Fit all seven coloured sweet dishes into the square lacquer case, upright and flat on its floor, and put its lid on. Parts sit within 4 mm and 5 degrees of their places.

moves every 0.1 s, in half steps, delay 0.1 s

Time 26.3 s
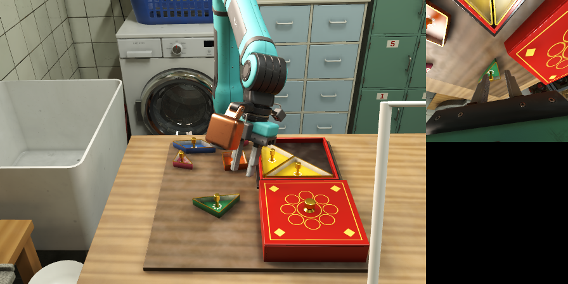C533 R511658449476592470577500437033

R450520478499526503500
R467522486499516503500
R485516495
R494508500500502500500
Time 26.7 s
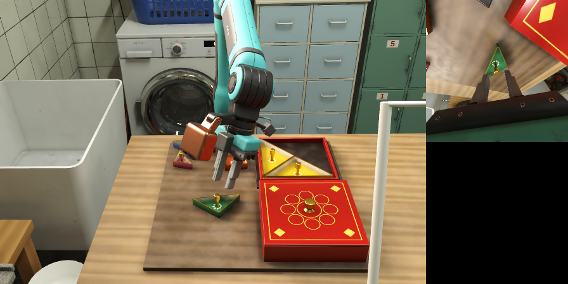C533 R501662443471592475565500424033

hold
R501498502
hold
hold
R495508498
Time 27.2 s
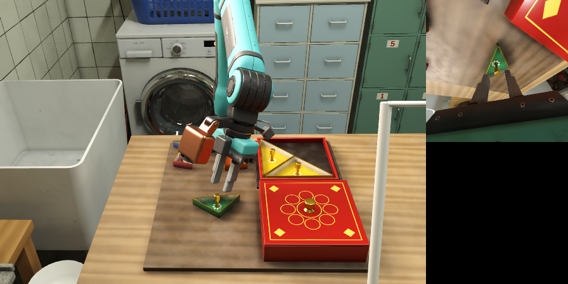C533 R500663443471592475564500423033

R489518493
R488528491
R489530493
R492526496
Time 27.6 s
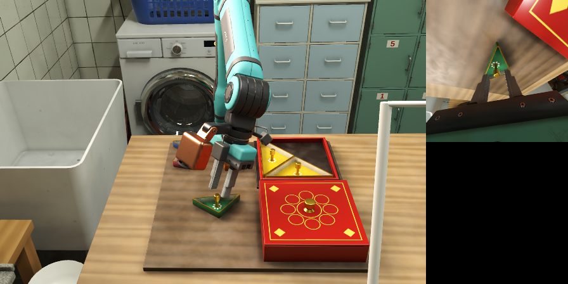C533 R499667442471592476564500423033

R496518499
hold
R501502502
hold
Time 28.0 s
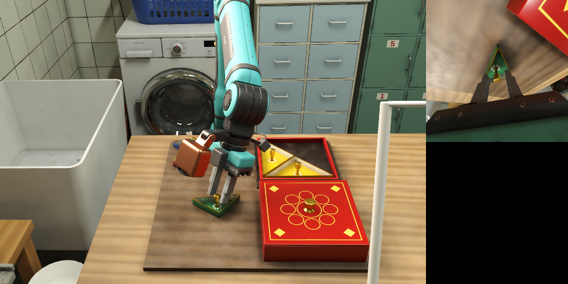C533 R498670441471592475564500423033

R501498502500500500467
hold
hold
hold
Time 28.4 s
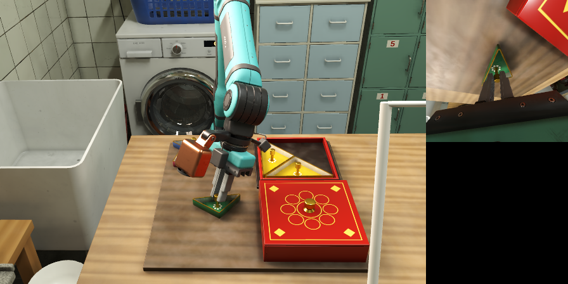C533 R498670441471592475564500423013

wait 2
R498486501
R501472502
R507446508500492500500
R517428517498484501500
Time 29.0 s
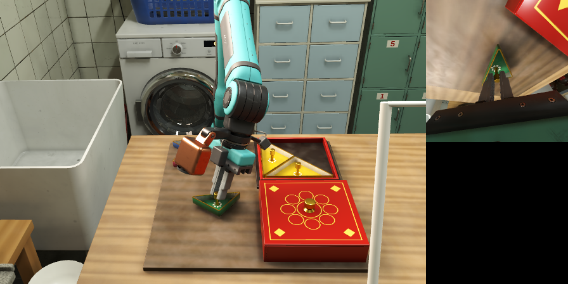C533 R498668441471592476564500423012

R529428528498472501500
R541444537500462500500
R546464541500456500500
R549478542500454500500
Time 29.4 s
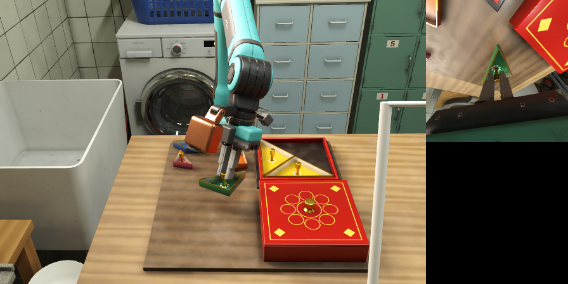C533 R504657446475592470577500437012

R550488544500454500500
R549494542500454500500
R549496542500454500500
R550498544499454498500
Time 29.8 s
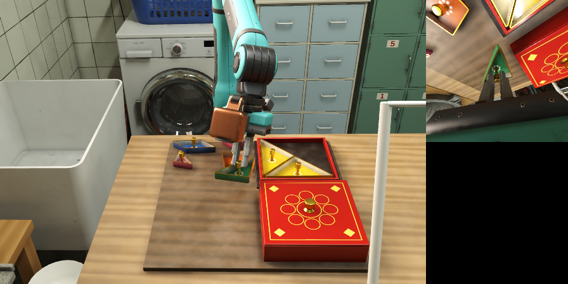C533 R513655453485592465592501461012

R550496544499454498500
R548498545499454498500
R549496542500454500500
R549498542500454500500
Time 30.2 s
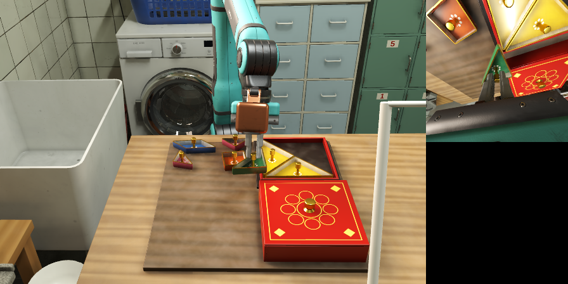C533 R522655461496592462599500489012

R549496542500454500500
R547498543500454500500
R550498544500454500500
R550498544500454500500
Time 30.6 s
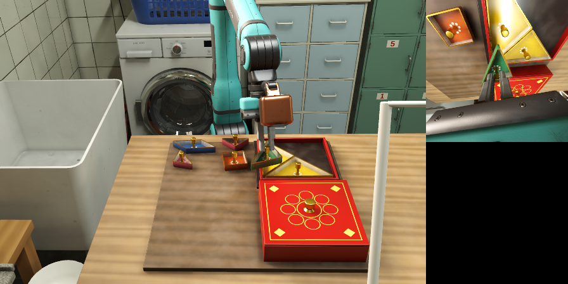C533 R530655468506592462598501518012

R549496542501454497500
R547496543501454497500
R549498542502454499500
R550498544500452500500
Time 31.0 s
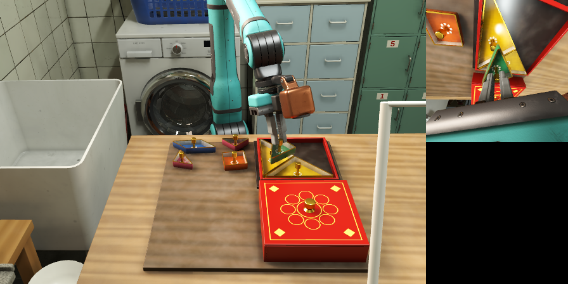C533 R539655476518592466589500546012

R549498542500452500500
R549496542499454498500
R549498542500454500500
R550498544500454500500
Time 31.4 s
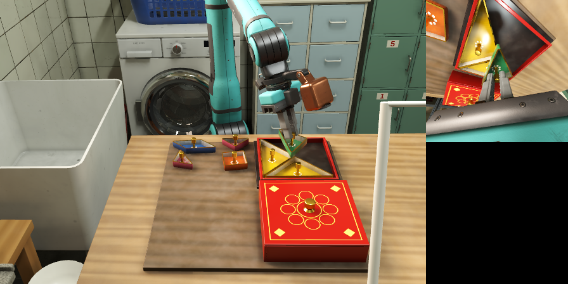C533 R548655483527592472572500570012

R549498542502454499500
R549498542502454499500
R546500541502454499500
R546502541500456500500
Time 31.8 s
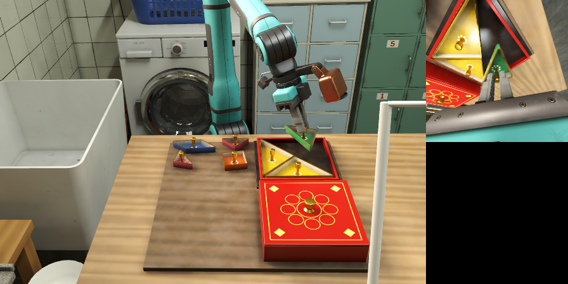C533 R557655491533592481548500587012

R541502537500462500500
R534504530500470500500
R523504522502478499500
R515506514502486499500
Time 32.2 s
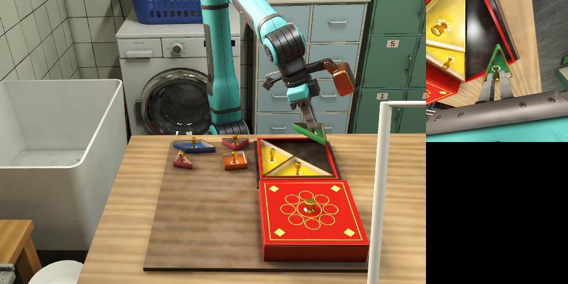C533 R564656497536592489527501596012

R507502508
R504500505
hold
hold
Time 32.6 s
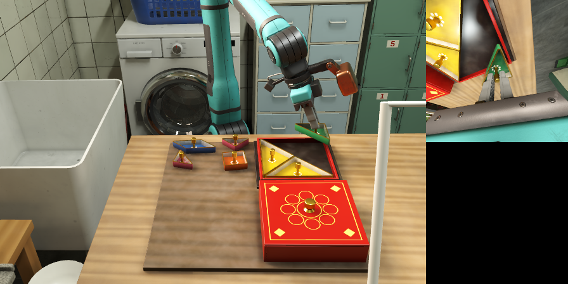C533 R566657498537592492523500597012

hold
R498508501499498498500
R498518501
R499530503500498500500
R501534502
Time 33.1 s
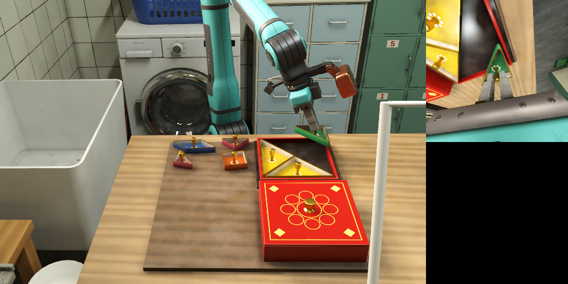C533 R565659498538592492522500597012

R501534502
R501530502
R499526503
R499522503
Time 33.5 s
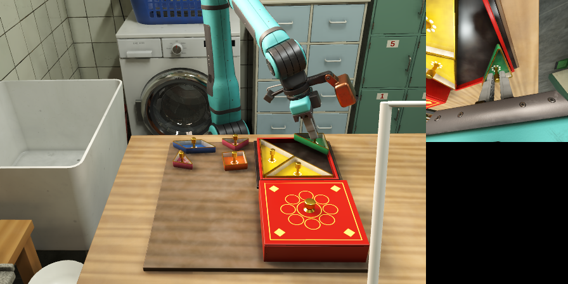C533 R566665498538592492522500598012

R499518503
R501512502
R501506502
hold
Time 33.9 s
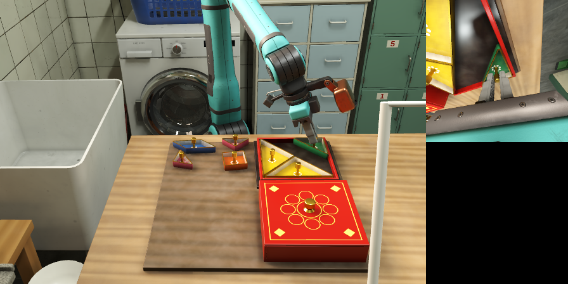C533 R565668498538592492522500598013

hold
R501498502
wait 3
R501498502500500500521
hold
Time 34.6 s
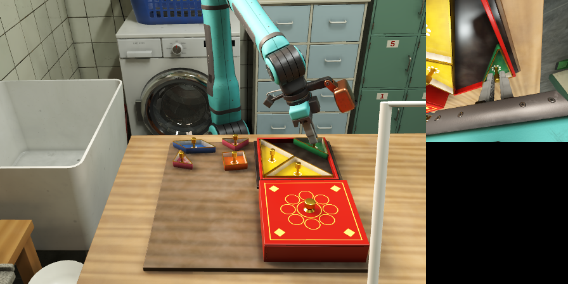C533 R565668498538592492522500598013

hold
hold
R499494503
R499486503
R492470503500502500500
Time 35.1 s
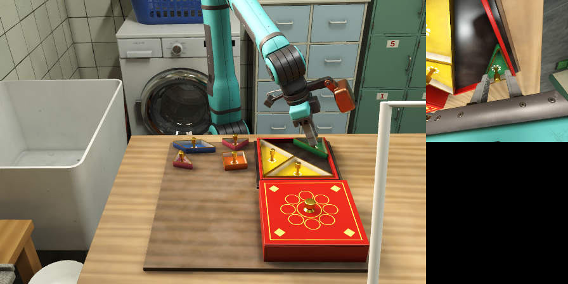C533 R566668498538592492522499598034

R473452503500510500500
R447444506498522501500
R417454512498532501500
R397472513498540501500
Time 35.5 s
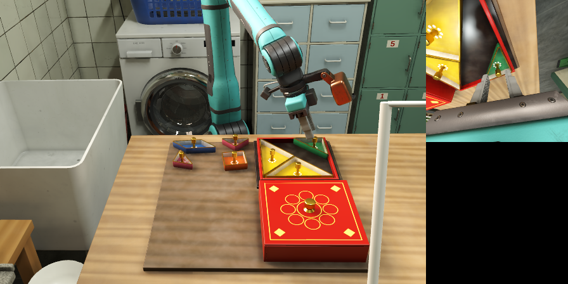C533 R561662498537592490527499596034

R386488515500546500500
R384496514500548500500
R385498516501548502500
R384498514501546502500
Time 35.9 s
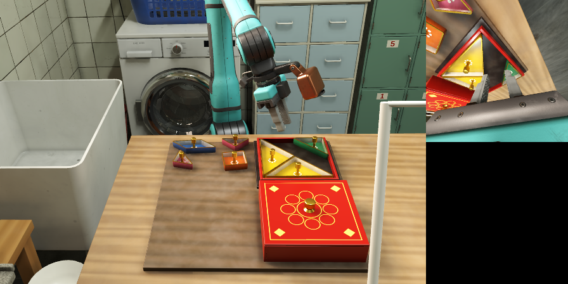C533 R542658500534592480552499586034

R382500514501546502500
R382500514501546502500
R382500514499546503500
R385500516499546503500
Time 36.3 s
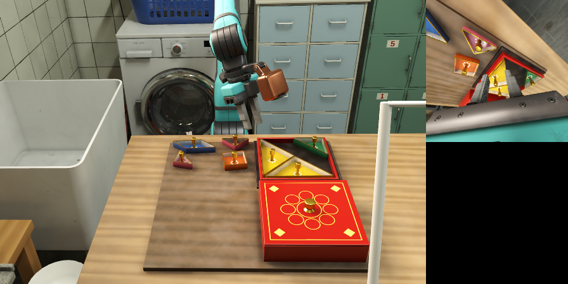C533 R522658502527592472574499567034

R384500514501548502500
R384502514501548504500
R386504513501546504500
R392508513501542502500
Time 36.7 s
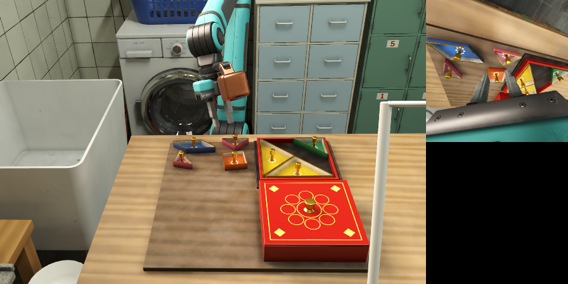C533 R501658505518592466590499543034

R408516511501536502500
R429522508501528502500
R455524505501518502500
R475520502501510502500
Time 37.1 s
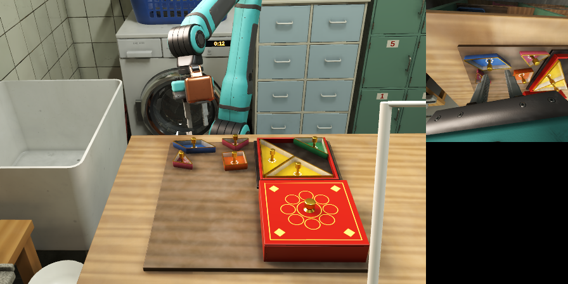C533 R484660506509593463598499522034

R491514503
hold
hold
hold
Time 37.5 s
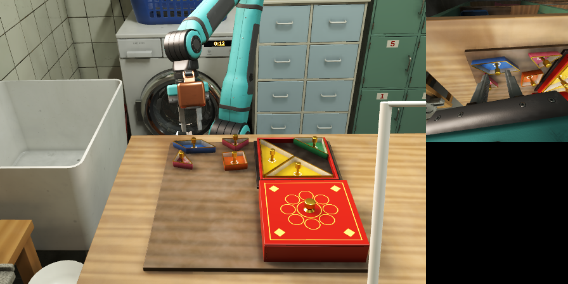C533 R481663507507593463598499517034

R502506493
R504518486
R505528483
R504532488
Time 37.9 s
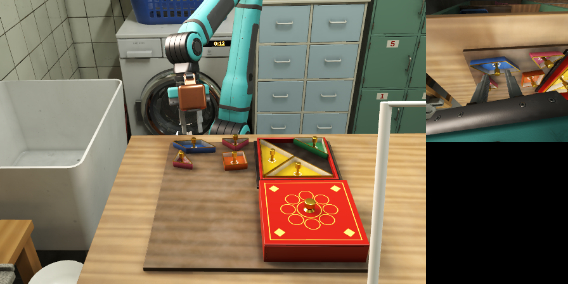C533 R482665505507593463598500517034

R502526493
R501520497
hold
hold
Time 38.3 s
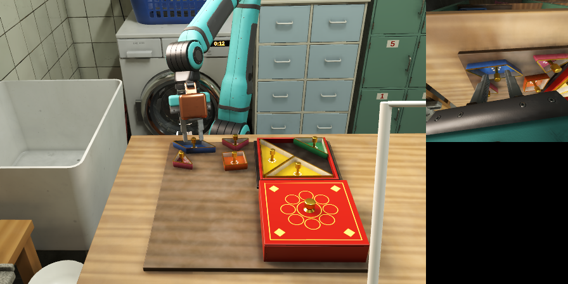C533 R482670504507593463598499517034

hold
R501498502498500501467
hold
hold
hold
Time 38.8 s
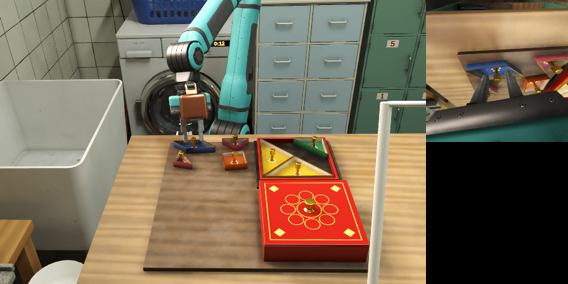C533 R482670504507592463598500517034

hold
hold
hold
hold
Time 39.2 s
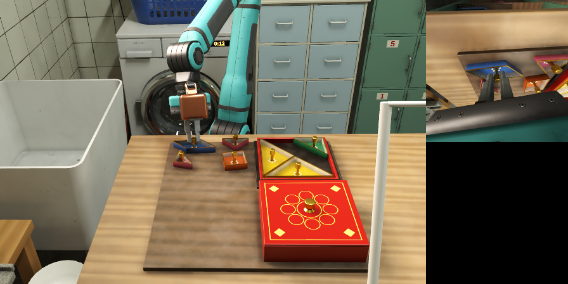C533 R482670504507592463598500517013

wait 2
R500488500
R502474499
R509452501
R520434502
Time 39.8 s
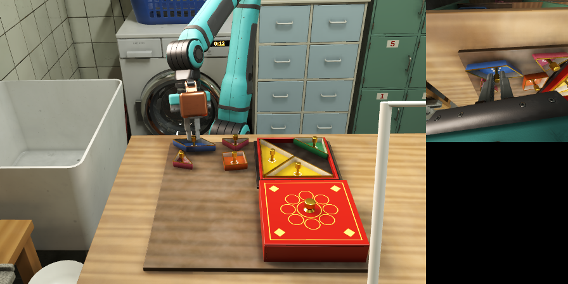C533 R482668504507593463598500517013

R551428499500502500500
R579436495
R602458494500504500500
R611476495
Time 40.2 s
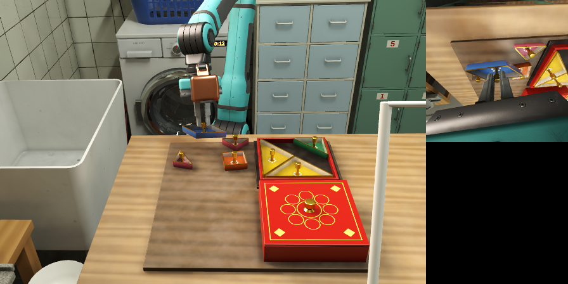C533 R492656503505593463599501516013

R615490495499502498500
R615496495499502496500
R617500495
R619500494499504496500
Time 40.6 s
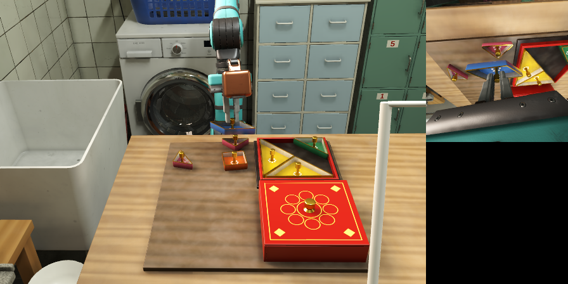C533 R512655502505593463599501514013

R619500494
R618500492501502497500
R608502493501502497500
R594504494
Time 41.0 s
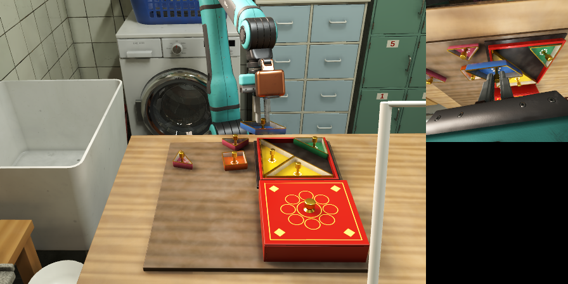C533 R533655501504593462599501512013

R571508498
R547510500
R526508501
hold
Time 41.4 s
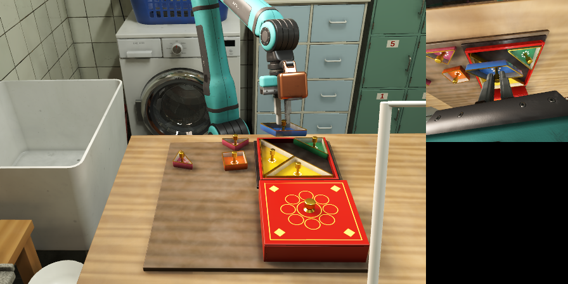C533 R544656500504593463599500511013

R504500501500502500500
hold
hold
hold
